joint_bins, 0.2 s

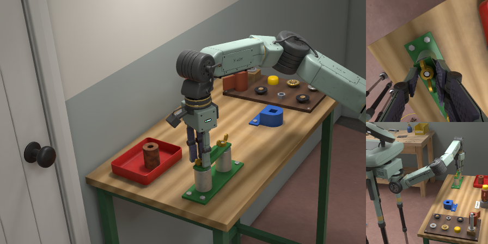R joints -4 115 -82 82 -65 100 20, 580 407 105, -1 0 -100, 94 -35 -1, 28. Torso joints 555. Base. Camera -223 1352 867, 59 -65 -47, -76 -64 -7

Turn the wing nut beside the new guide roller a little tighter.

128 132 131 124 130 132 128 144 128 128 128 128
